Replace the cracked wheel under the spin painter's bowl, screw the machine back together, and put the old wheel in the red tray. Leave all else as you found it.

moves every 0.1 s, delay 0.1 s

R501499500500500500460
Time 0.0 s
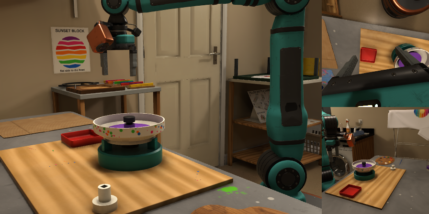C510 R464521529500600500584500446110

R502499499500505500460
R502499496500513500460
R503500492500520500461
R504500487500525500500
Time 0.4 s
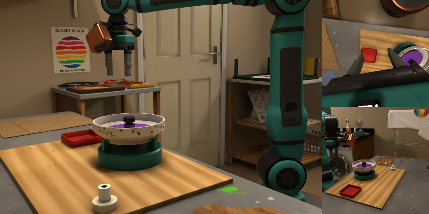C510 R465521528500600500579500439048

R506501481500527500500
R507502476500527501500
R508503471500527501500
R508503468500527501500
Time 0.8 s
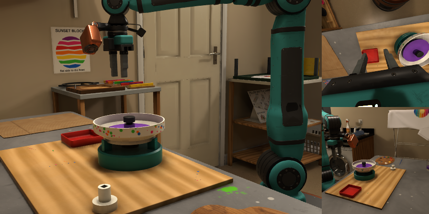C510 R466522521500600500559500420048

R509504466500527500500
R509504466500528500500
R509504465499528500500
R509504466499528500500
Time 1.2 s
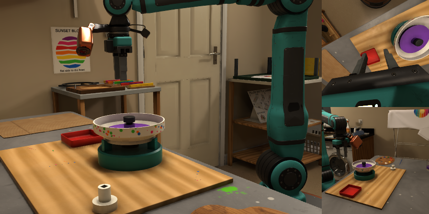C510 R468523511500600500534500406048

R509504465499527500500
R509504466500527500500
R509504465500527500500
R509504465500528500500
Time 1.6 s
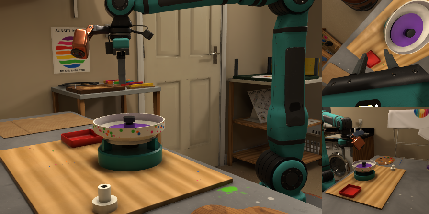C510 R471525500500600500503500400048

R509504466500528500500
R509504466500528500500
R509504466500527501500
R509504465500527501500
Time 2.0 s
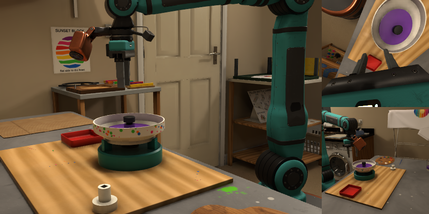C510 R474527490500600500475500403048

R509505465500527501500
R509506466499528500500
R508508467499528500500
R508510468499528500500
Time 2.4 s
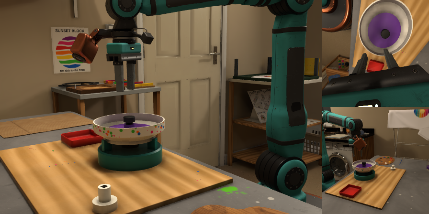C510 R476528481500600500451500413048

R508515469500526500500
R508520471500523500500
R506524477500517500500
R505525484
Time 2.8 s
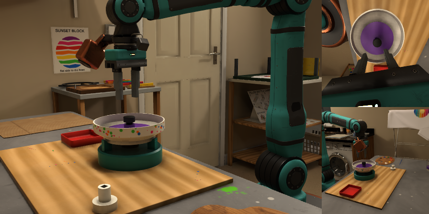C510 R478534472500600500431500427048

R503520491499505500500
R503513495
hold
hold
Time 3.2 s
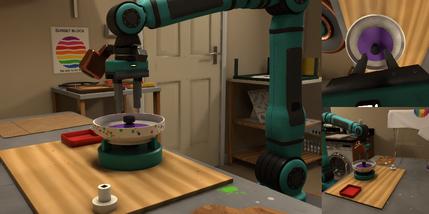C510 R478539469500600500428500431048

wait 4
R502498501
R502497501
hold
hold
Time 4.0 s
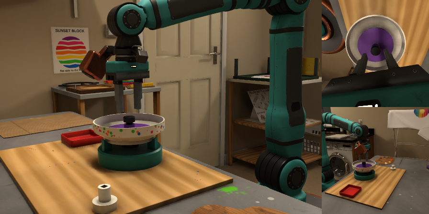C510 R479539469500600500428500431048

hold
R501500500
R501507500
R501515500
R501521500
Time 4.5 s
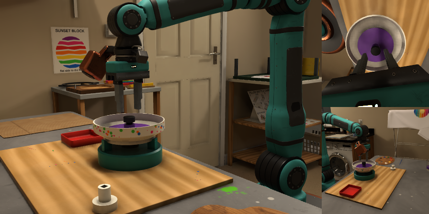C510 R479541469500600499428500431048

R501521501
R501515501
hold
hold
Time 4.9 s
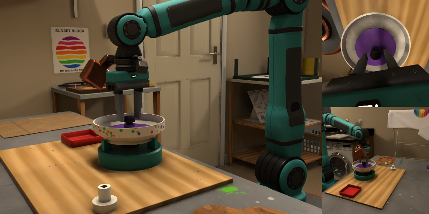C510 R479546470500600499428500431048

hold
R501499500501500500478
hold
hold
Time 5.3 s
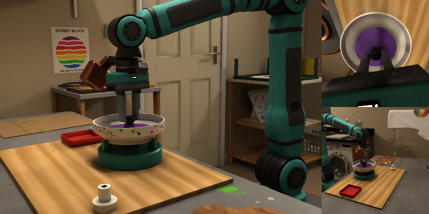C510 R478547469500600500428500431031

hold
hold
R502499500500500500494
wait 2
R502499500500477500500
R502499501500455500500
R502499501500433500500
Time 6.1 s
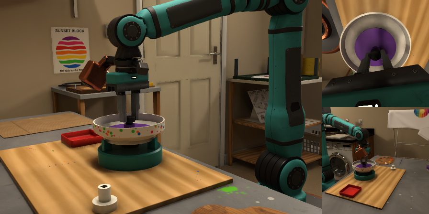C510 R478547469500600500439500421031

R502499501500424500500
R502499501500420500500
R502499500500419500500
R502499500500419500500
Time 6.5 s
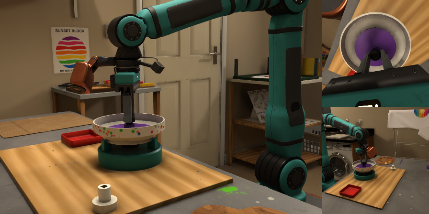C510 R478547469500600500523500403031

R502499500500419500500
R502499500500419500500
R502499500500419500500
R502499500500419500500
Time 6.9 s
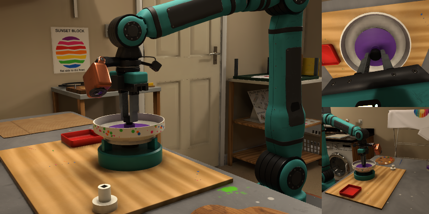C510 R478546470500600500581500442031

R502499500500419500500
R502499500500419500500
R502499500501419500500
R502499500501419500500
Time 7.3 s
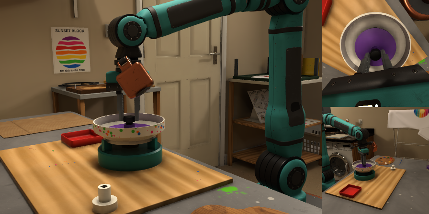C510 R478546470500600500595500531031

R502499500501419500500
R502499500500419500500
R502499500500419499500
R502499500500419499500
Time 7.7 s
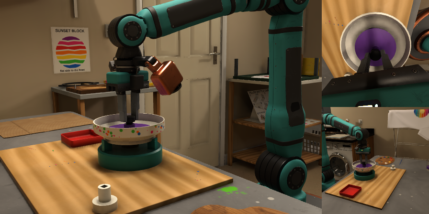C510 R478546470500600500551500586031

R502499500501423500500
R502499500501442500500
hold
R502499500500484500500
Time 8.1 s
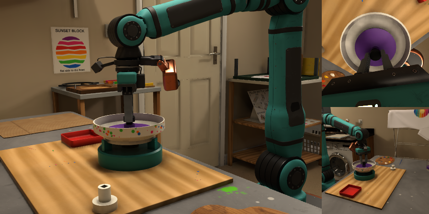C510 R478546469500600500487500599031

hold
hold
hold
hold
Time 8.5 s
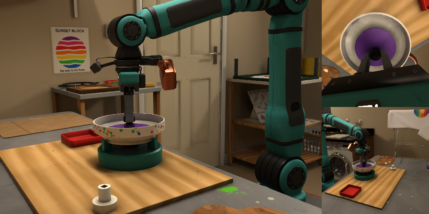C510 R478546469500600499482501598031

R502499500501499500510
hold
hold
R501499501500500500500
R501499501500504500500
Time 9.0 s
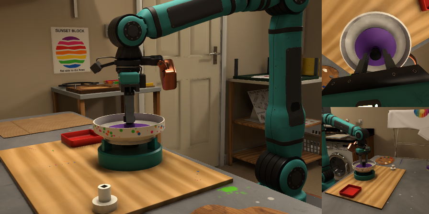C510 R479546469500600500482500598041

R501498501500523500500
R501498500500545500500
R501498500500565500500
R501499500500575500500
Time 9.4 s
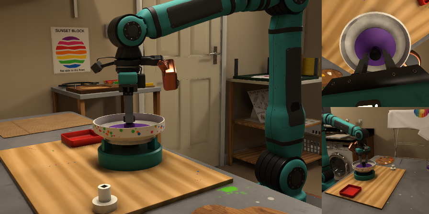C510 R478546469500600500506500600041

R501499500499578500500
R501499501499579500500
R502499501499580500500
R502498501500580500500
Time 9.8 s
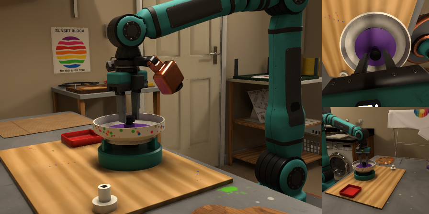C510 R478546469500600500575500566041

R502499500500580500500
R501498500500580501500
R501499500500580501500
R501498500500580501500
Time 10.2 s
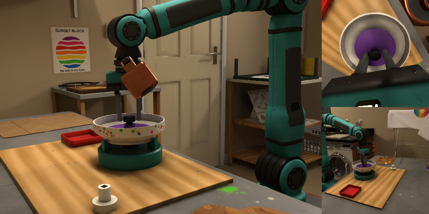C510 R478546470501600500599500489041

R501499500500580500500
R501499500500580500500
R501499500500580500500
R502499500500580501500
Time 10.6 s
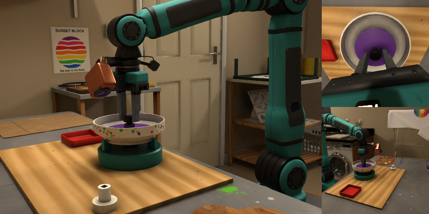C510 R478546469501600500551500414041

R502498500500580501500
R502498500500580501500
R501498501500580500500
R501499501500580500500
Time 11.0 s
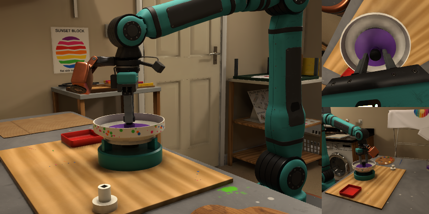C510 R479546469500600499472500404041

R501499501500580500500
R501499500501580500500
R501499500501580500500
R501499500501580500500
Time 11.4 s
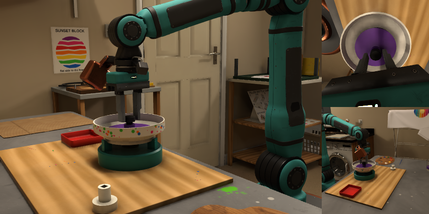C510 R479546470500600500415500447041

R501499500500580500500
R501499500500580500500
R501498500500580500500
R501498500500576500500
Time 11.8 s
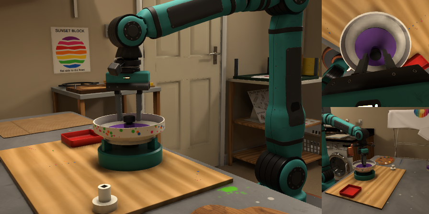C510 R479546470500600500403500526041

R501498500500557500500
hold
hold
hold
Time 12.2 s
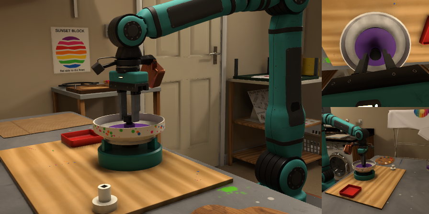C510 R478546469500600500433500575041

hold
hold
R501499500500500500486
hold
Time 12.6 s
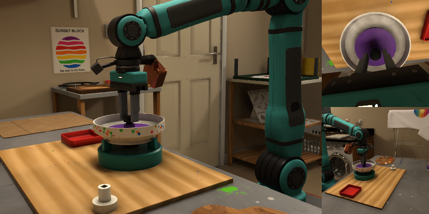C510 R478546469500600500435500576031

hold
hold
R502499500500497500494
R502499500500478500500
R502499500500455500500
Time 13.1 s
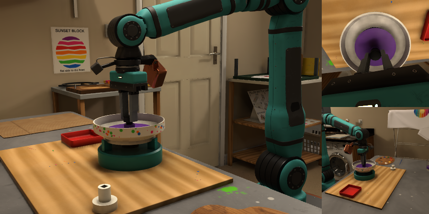C510 R478546470500600500432500574031

R502499500500435500500
R502499500500425500500
R502499500500421500500
R502499500500420500500
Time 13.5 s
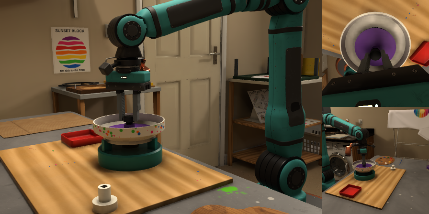C510 R478546470500600500401500514031

R502499500500420500500
R502499500500420500500
R502499500500419500500
R502499500500419500500
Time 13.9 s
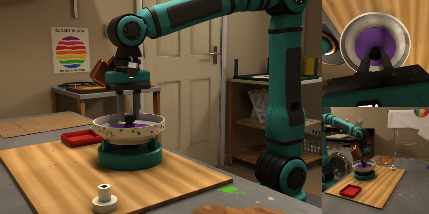C510 R478546470500600500422500437031

R502499500500419500500
R502499500500419500500
R502499500500419500500
R502499500500419500500
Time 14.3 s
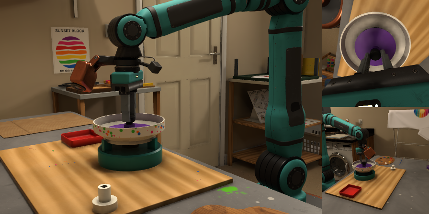C510 R478546469500600500493500400031

R502499500500420500500
R502499500500420500500
R502499501500420500500
R502499501501419500500
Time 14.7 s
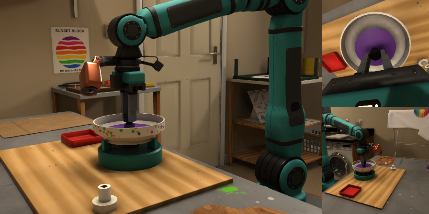C510 R478546469500600500568500427031

R502499501501419500500
R502499501501419500500
R502499501501419500500
R502499501500419500500
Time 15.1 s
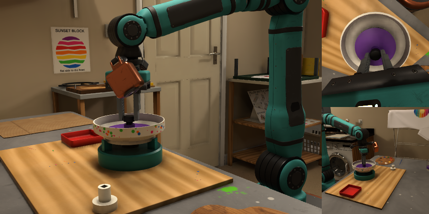C510 R478546469500600500600500501031

R502499501500419500500
R502499501500420500500
R502499501501420500500
R502499500501420500500
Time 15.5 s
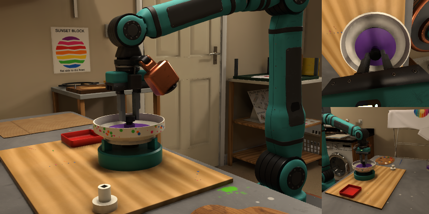C510 R478546469500600499568500574031

R502499500501419500500
R502499500501423500500
R502499501500442500500
R501499501500465500500
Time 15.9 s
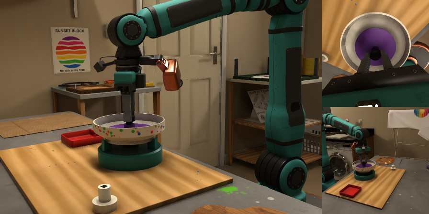C510 R478546469500600500496500600031

hold
hold
hold
hold
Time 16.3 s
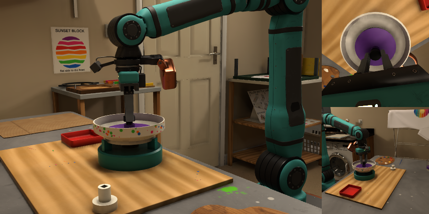C510 R478546469500600499483501598031

R502499500501499500510
hold
hold
hold
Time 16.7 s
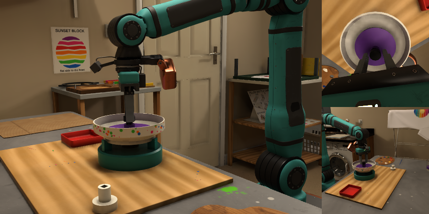C510 R479546469500600500482500598041

R501498501500504500500
R501498501500523500500
R501498501500545500500
R501499500500564501500
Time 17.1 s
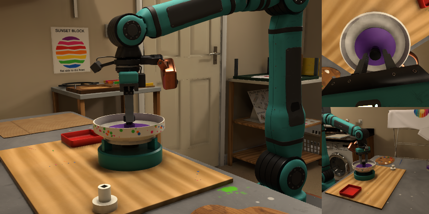C510 R479546470500600500506500600041

R501499500500574501500
R501499500500578501500
R501499500499580500500
R501499500499580500500
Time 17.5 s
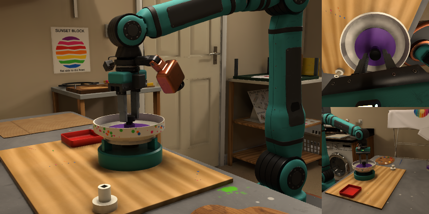C510 R479546469500600501568499573041

R501499500499580500500
R501498501500580500500
R501498501500580501500
R501498501500580501500
